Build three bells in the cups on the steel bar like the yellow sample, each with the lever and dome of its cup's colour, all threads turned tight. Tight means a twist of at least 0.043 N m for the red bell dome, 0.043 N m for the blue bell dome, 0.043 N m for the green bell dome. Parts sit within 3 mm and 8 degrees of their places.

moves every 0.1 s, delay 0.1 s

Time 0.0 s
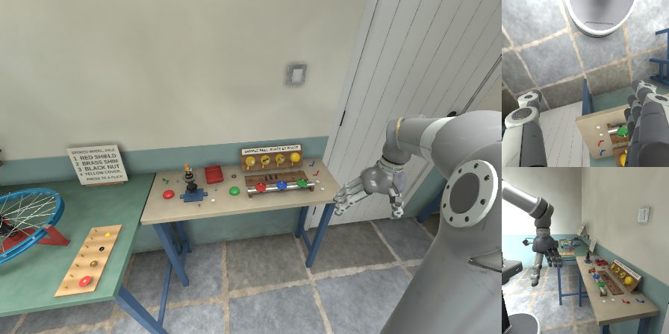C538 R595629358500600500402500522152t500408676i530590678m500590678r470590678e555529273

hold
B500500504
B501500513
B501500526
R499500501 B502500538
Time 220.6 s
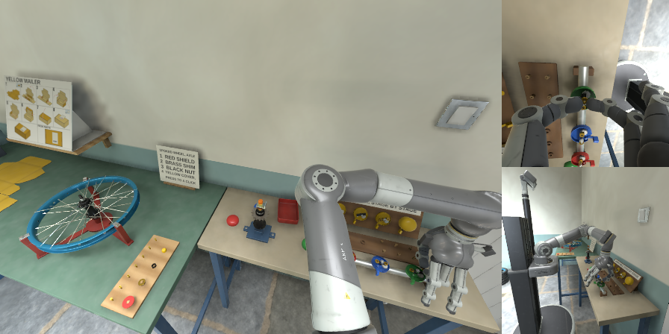C538 R637663323498600492472492404004t500484658i530601673m500512660r470600673e541588339

R499505500
R500503500
hold
hold
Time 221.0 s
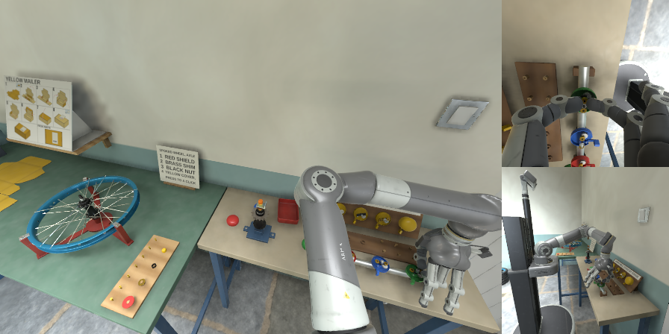C538 R637666323498600492472492404004t500484658i530601673m500512660r470600673e541590340

R500500500
hold
hold
hold
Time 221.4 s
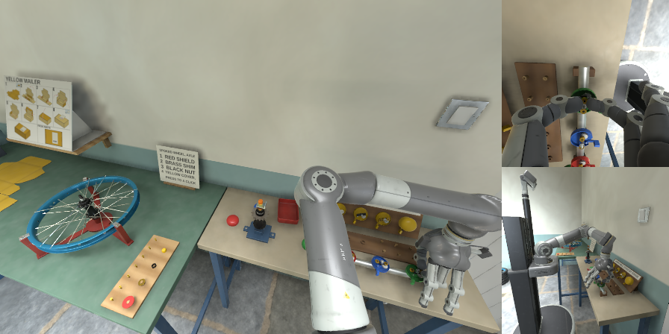C538 R637666323498600492472492404004t500484658i530601673m500512660r470600673e541590340

hold
hold
hold
R500501500
R501502500
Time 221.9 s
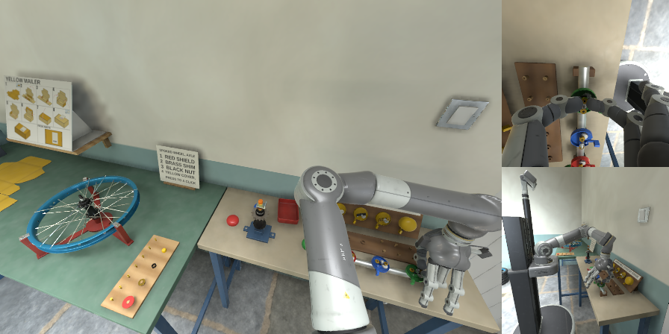C538 R637666323498600492472492404004t500484658i530601673m500512660r470600673e541590340

R501502500
hold
hold
hold
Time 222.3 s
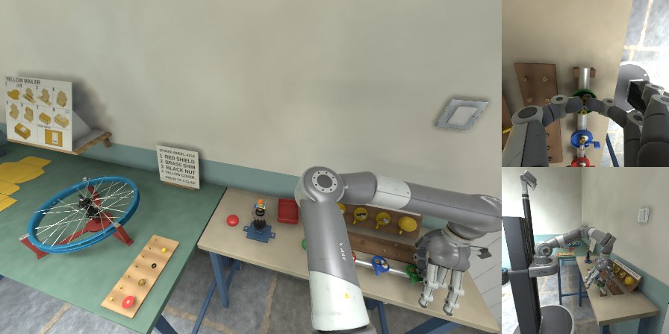C538 R637666323498600492472492404004t500484658i530601673m500511660r470600673e541590340

hold
Rt500502499m500497498
R500499500t500499500m500499500
R500498500t500498500m500502500
R500496500t500497500m500503500
R500492500t500497500i500507496m500506500r500507496
R500488500i500514491r500514492
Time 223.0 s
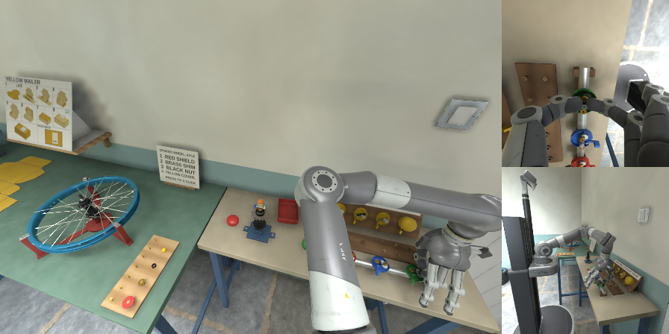C538 R637665323498600492472492404008t500482658i530601673m500513660r470600673e541589339

R500483500t500499500i500516490r500515491
R500480499i500513491r500513491
R500483500i500510492r500511492
R500489500i500507494r500509493
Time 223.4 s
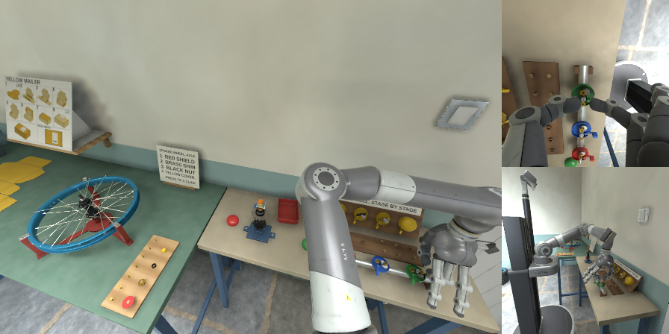C538 R637658323498600492472492404013t500481658i530618662m500517660r470617663e541584337

R500495500i500505496
R500497500
hold
Rr500501499
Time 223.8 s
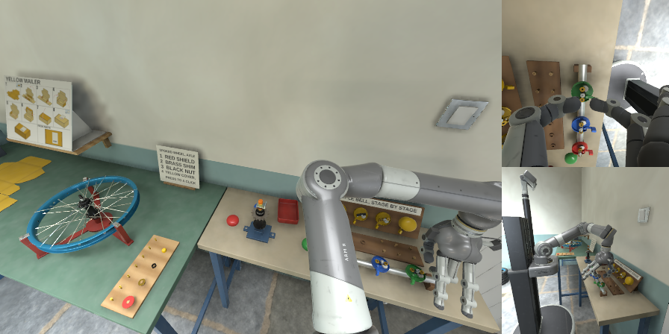C538 R637655323498600492472492404013t500480658i530625657m500517660r470624658e541583337

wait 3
Rt500498503i500499501m500503503r500499501
Rt500483514i500491507m500518513r500491507
Rt500459521i500479514m500544520r500479515
Rt500441516i500474517m500559515r500471518
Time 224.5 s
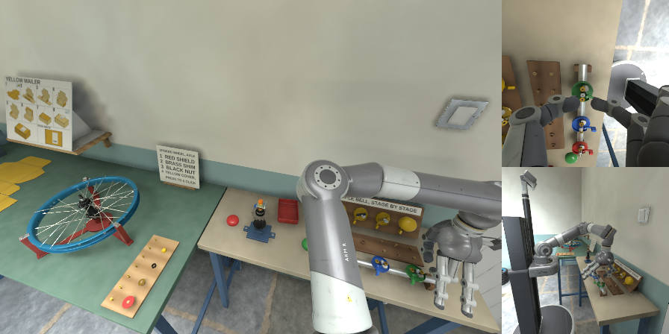C538 R637655323498600492472492404033t500472667i530619662m500528670r470619661e541583337

Rt500445505i500476514m500552504r500475514
Rt500466498
Rt500481496m500513497
Rt500492497r500498501
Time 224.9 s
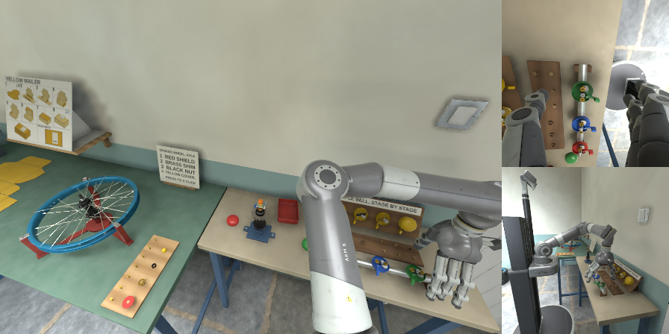C538 R637655323498600492472492404151t500413678i530593678m500587679r470592678e541583337

hold
R497499502500499500500t500507499i500491500m500493499r500491500
R491496506500497500500t500511500i500487500m500489500r500488500
R481495513501494499500t500511499m500490499r500489499
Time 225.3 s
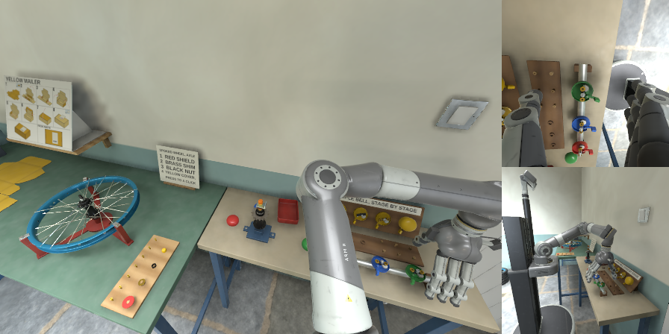C538 R636655324498600492473492404148t500413677i530585679m500585679r470585679e538582336

R471495520501491499500t500509499i500491499m500489499r500490499
R462495527500487500500t500507500i500490500m500489500r500489500e460497493
R455496531500483501500t500506500i500489500m500488500r500488500e455497489
R452497534500481500500t500506500i500489500m500488500r500487500
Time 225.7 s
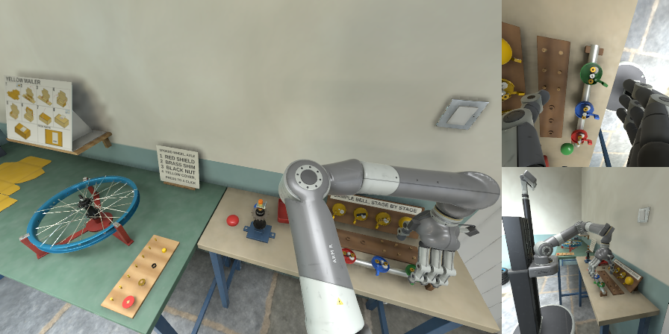C538 R625653332500600493485493401125t500423676i530573678m500572678r470572678e527581335

R451497534500480500500t500507500i500489500m500488500r500488500
R451498533500480501500t500508499i500489499m500488500r500488500
R451499532501480501500t500509499i500489500m500488500r500488500
R451499532501480501500t500509499i500488500m500488500r500488500
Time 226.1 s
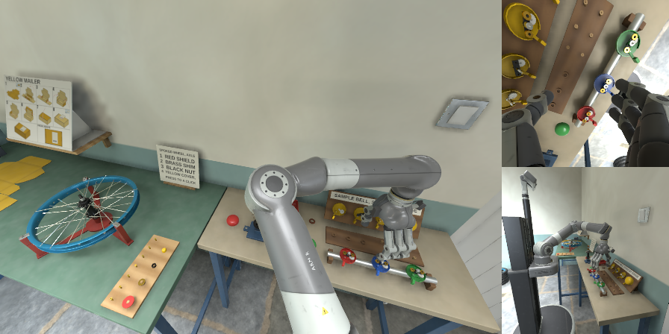C538 R604652347502600493516493401103t500431676i530559678m500557678r470557678e507579327

R451499532501480501500t500510500i500488500m500488500r500488500
R451499531501479501500t500511500i500488500m500495500r500495500e473498481
R450499530501478501500t500511500i500495500m500495500r500495500
R450500529501478501500t500511500i500495500m500496500
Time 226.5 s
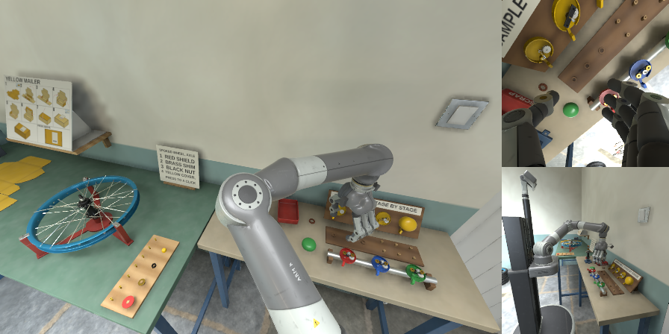C538 R579651362503600495549494413077t500443676i530544678m500544678r470544678e490578316

R450500528501478501500t500512500r500497500
R450500526500477501500t500501500m500499500
R449501525500476501500t500503500i500496500m500497500r500496500
R449501524501476501500t500501500i500499500m500499500r500499500e487498485
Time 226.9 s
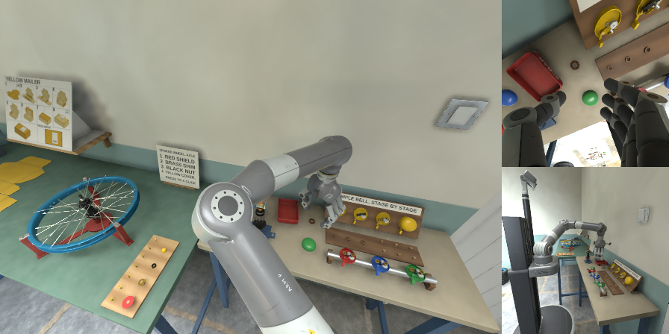C538 R560651373504600497573495432065t500453676i530541678m500541678r470541678e484576310

R449501522501475501500t500504500i500499500m500498500r500499500e488498485
R448502520501474502500i500501500m500501500r500501500e490497486
R448501518501474502500t500502500m500500499r500500499
R448502515501473501500t500503500m500501500r500501500
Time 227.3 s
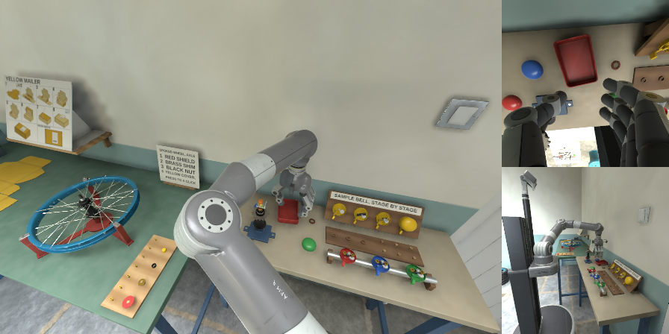C538 R537652383504600499593496465061t500455676i530539678m500540678r470540678e478575303

R448503512500472501500t500502500i500501500
R449503509500471502500
R449504506500470502500e495495488
R449505502500470501500
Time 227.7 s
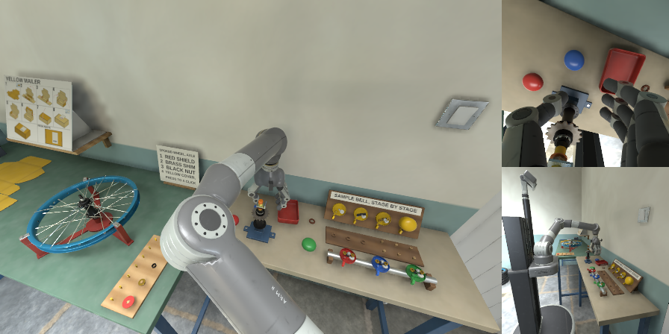C538 R511653389502600500599498513060t500457676i530540678m500541678r470540678e475572296

R449507498500470501500
R452508495500470502500
R455510492500471502500
R463513491500475501500e494500489
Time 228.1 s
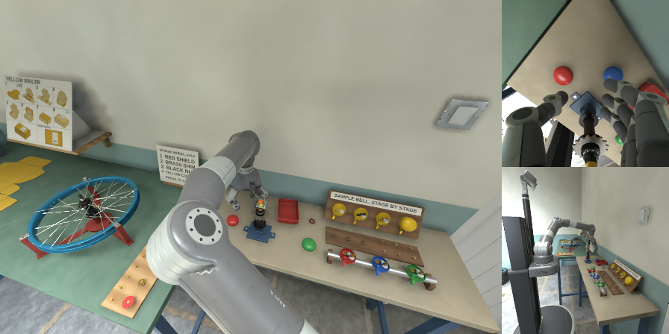C538 R489657388501600500583500556060t500457676i530540678m500541678r470540678e474570291

R472515492500481501500
R483515494500488501500
R493513497
R499509499500499500500
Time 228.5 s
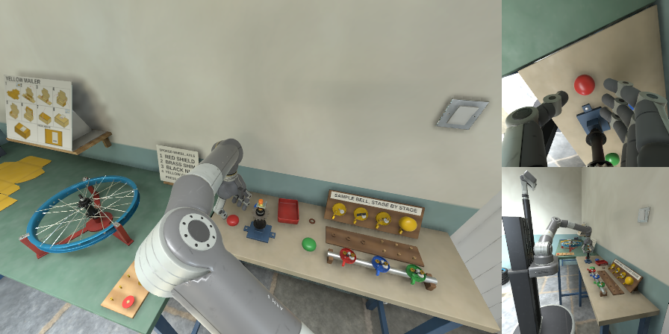C538 R478663385500600500566500575060t500457676i530540678m500541678r470540678e472571289

R500505500
hold
hold
hold
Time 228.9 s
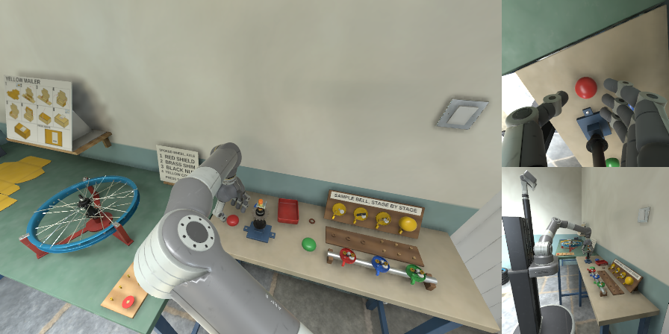C538 R478665385500600500566500575060t500457676i530540678m500541678r470540678e471572289

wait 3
R501506500500496500500
R502511501500491500500
R502516501500490500500
R502518500500490500500
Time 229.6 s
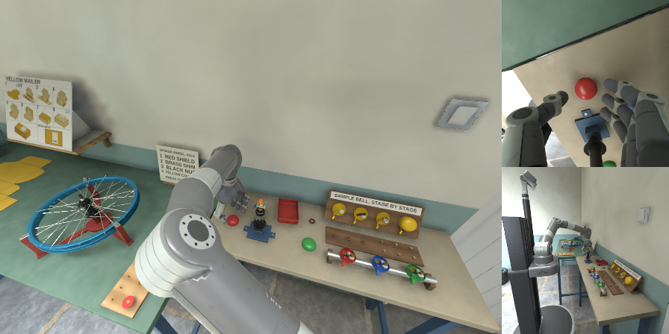C538 R479667385500600500561500579060t500457676i530540678m500541678r470540678e472572290

R502517500500493500500
R501515501500497500500
R500511501e496507501
R499506500e496505500
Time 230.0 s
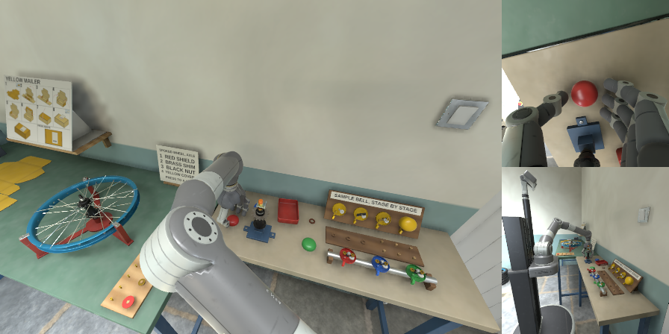C538 R479675385500600500552500585060t500457676i530540678m500541678r470540678e472574292

R500502499e498501499
Re500500499
hold
hold
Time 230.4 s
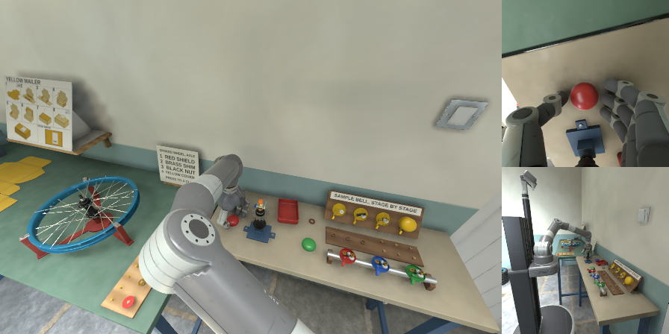C538 R479676385500600500552500585060t500457676i530540678m500541678r470540678e471575292

Rt500504500i500496500m500496500r500496500
Rt500511500i500495500m500495500r500495500
Rt500505500i500495500m500495500r500495500
Rt500505500i500495500m500495500r500495500
